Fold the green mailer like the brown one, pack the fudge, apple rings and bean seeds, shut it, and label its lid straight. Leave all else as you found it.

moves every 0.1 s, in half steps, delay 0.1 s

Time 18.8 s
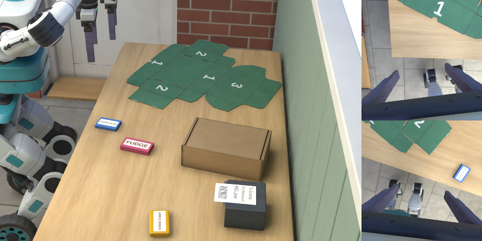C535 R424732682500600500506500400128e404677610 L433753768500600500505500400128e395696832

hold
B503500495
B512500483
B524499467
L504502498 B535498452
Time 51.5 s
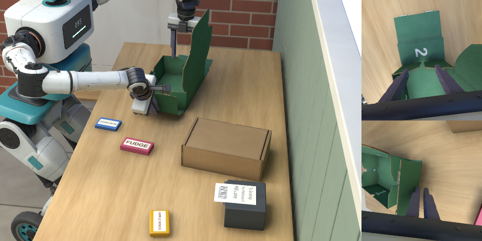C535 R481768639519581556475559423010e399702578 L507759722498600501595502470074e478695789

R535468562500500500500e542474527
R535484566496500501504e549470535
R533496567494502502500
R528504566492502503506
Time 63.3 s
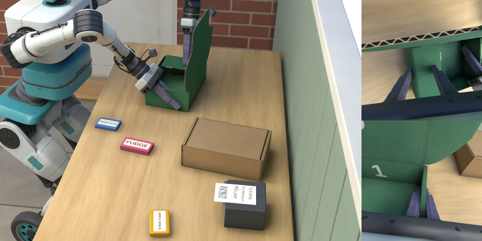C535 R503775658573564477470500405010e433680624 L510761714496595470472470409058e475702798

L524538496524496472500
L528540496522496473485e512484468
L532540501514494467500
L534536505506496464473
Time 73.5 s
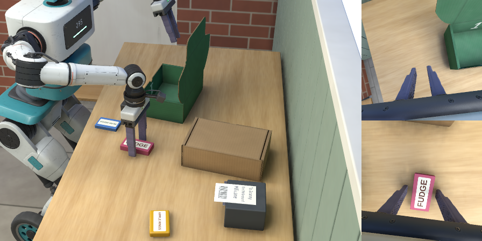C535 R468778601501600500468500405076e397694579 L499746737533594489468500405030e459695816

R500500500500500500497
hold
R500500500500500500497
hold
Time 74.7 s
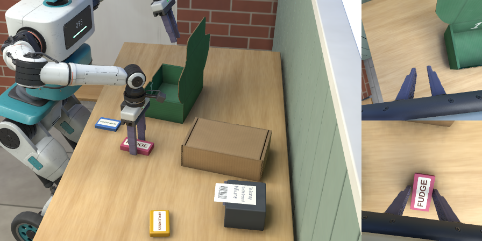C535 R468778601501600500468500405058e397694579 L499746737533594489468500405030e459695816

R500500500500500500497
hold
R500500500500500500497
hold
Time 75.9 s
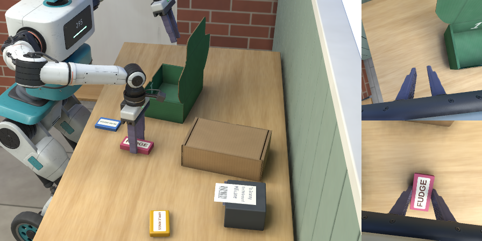C535 R468775602501600500468500405051e397693579 L499746737533594489468500405030e459695816

R525432557
R534450575e548466538
R536460583e552466545
R536464587e553472547
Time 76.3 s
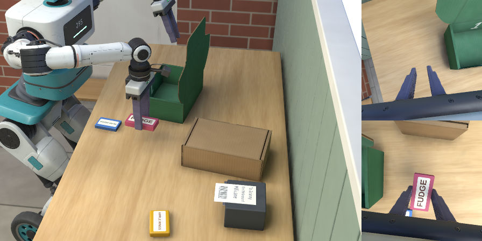C535 R473759613501600500468500405051e403686584 L499746737533594489468500405030e459695816

R536464587e552476549
R535466585e551478554
R538466586e549480559
R538466586e548482561
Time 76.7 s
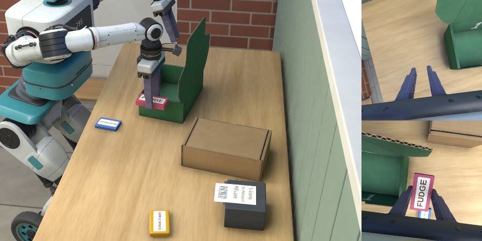C535 R480752632501600500468500405051e414680596 L499746737533594489468500405030e459695816

R538464586e545484567
R535468585e544488569
R536478583502498499500e540496569
R527518563
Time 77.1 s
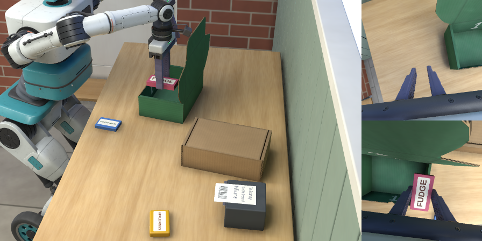C535 R489744651500600500468500405051e425677611 L499746737533594489468500405030e459695816

R516562539
R507590514
R503598503
R502596499
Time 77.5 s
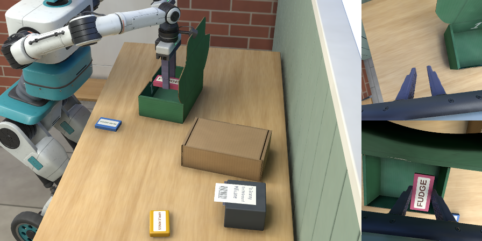C535 R493755660500600500469500405051e431682617 L499746737533594489468500405030e459695816

R500590500e513534495
R499572498e510524498
R500548500500500500515
R500522500
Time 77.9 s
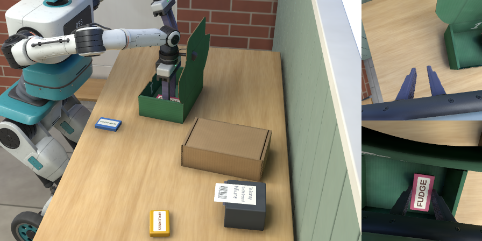C535 R493774660500600500469500405051e434689616 L499746737533594489468500405030e459695816

R500506500
hold
hold
hold
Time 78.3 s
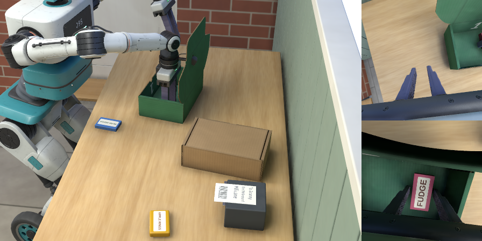C535 R493777660500600500469500405066e435691616 L499746737533594489468500405030e459695816

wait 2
R500456500
R500412500
R500392500
R498398494498502501503
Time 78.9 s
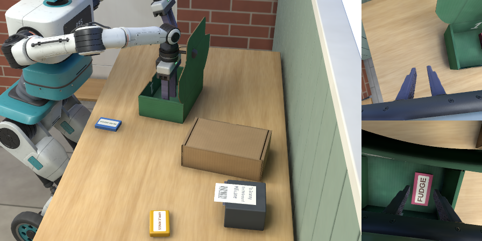C535 R493768660501600500469501405066e433687616 L499746737533594489468500405030e459695816

R491416469495506498500
R485436442494512494508e461456474
R480466416491518493500
R479490401488522491513
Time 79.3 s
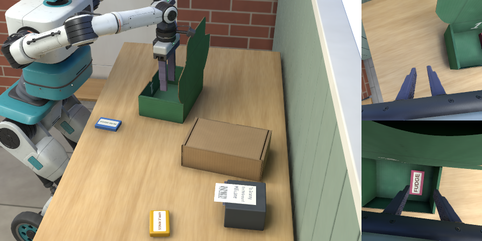C535 R492750656502600498466499406066e427678613 L499746737533594489468500405030e459695816

R476502394486522490500
R476502394486522490518
R477500396487524492500e451490458
R477500396487524492504e450490463
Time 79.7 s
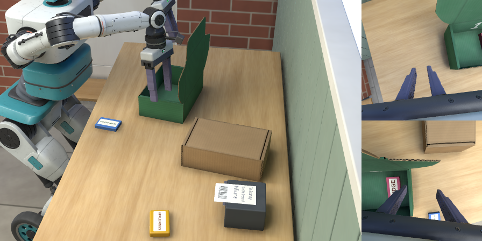C535 R486748631509599487449494414084e416675601 L499746737533594489468500405030e459695817

R479502395486522490500e453496464
R480504392486522490503
R486506392486524490500
R493508392484524491500e473524467
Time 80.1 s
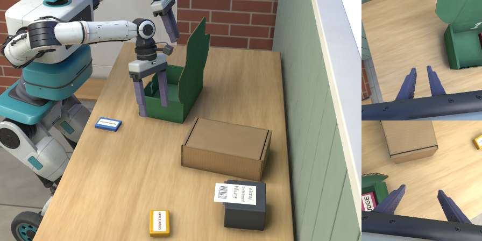C535 R482748608513596475434490426091e405674593 L499746737533594489468500405030e459695817

R499510392484524491500e481528471
R504512392486524490500e486532473
R508514393485524488500e492534477
R511516394483524489500e498530484
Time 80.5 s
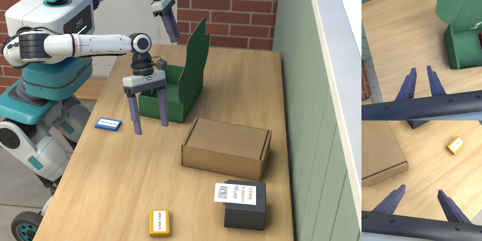C535 R481750584514592463421488440091e400680586 L499746737533594489468500405030e459695817

R512516393483524489500e503532486
R512516393485524488500e508536487
R513518395485526488500
R513516395485526488500
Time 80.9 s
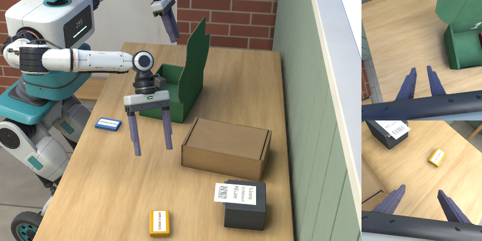C535 R483754560513586450410489458091e401687583 L499746737533594489468500405030e459695816

R513514395483524489500
R513516395483522489500e522536501
R513516395485524488500e529542504
R511516396485524488500
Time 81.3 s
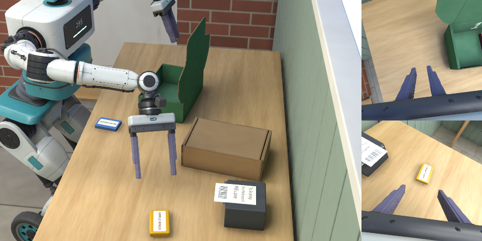C535 R486757537509578438403493477091e405694583 L499746737533594489468500405030e459695816

R513514402485522488500
R513514408485520488500
R510510439489512493500
R507504478495504498500
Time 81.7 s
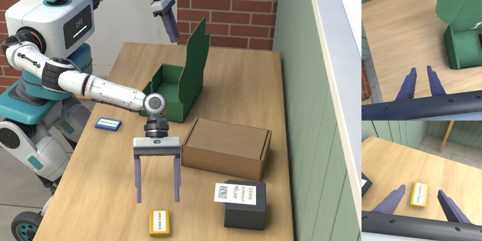C535 R488761515503571430400499495091e415703587 L499746737533594489468500405030e459695817

hold
hold
hold
hold
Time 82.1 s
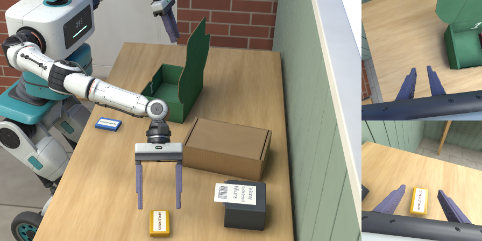C535 R488762512502570428400500497091e418705589 L499746737533594489468500405030e459695817

R502538499
R503574497500498500500
R503574497
R500548500
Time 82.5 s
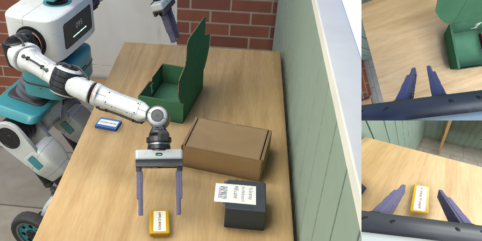C535 R489770512503570428400500496091e419709589 L499746737533594489468500405030e459695817

R501524502
hold
hold
R500498500500498500497
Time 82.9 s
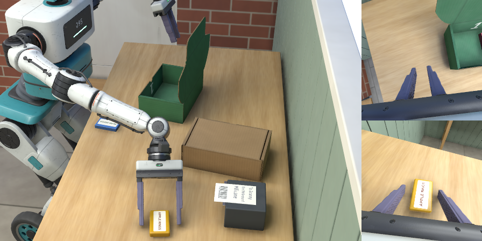C535 R489776511503569428400500496091e420713589 L499746737533594489468500405030e459695817

hold
hold
hold
R500500500502502499497
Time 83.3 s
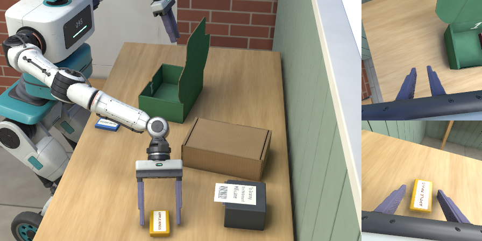C535 R489776511504569428400500495088e419713589 L499746737533594489468500405030e459695817

hold
R500502500500500500497
hold
R500500500500500500497
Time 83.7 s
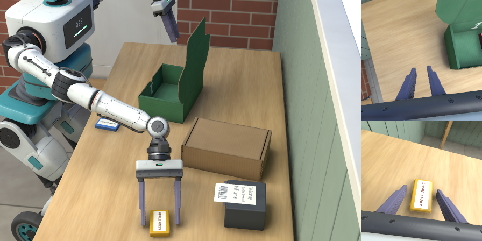C535 R489776511503570429400500496082e420713589 L499746737533594489468500405030e459695817

hold
R500500500500500500497
hold
R500500500500500500497
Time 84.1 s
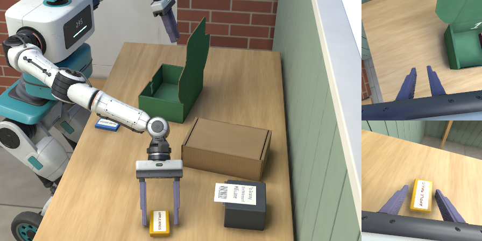C535 R489776511503570429400500496076e420713589 L499746737533594489468500405030e459695816

hold
R500500500500500500497
hold
R500500500500500500497
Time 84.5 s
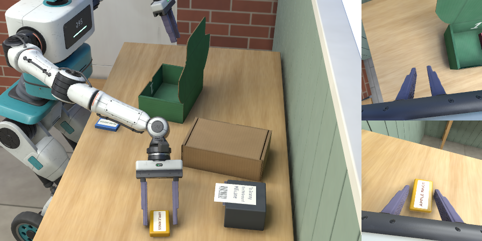C535 R489776511503570429400500496070e420713589 L499746737533594489468500405030e459695816

hold
R500500500500500500497
hold
R500500500500500500497
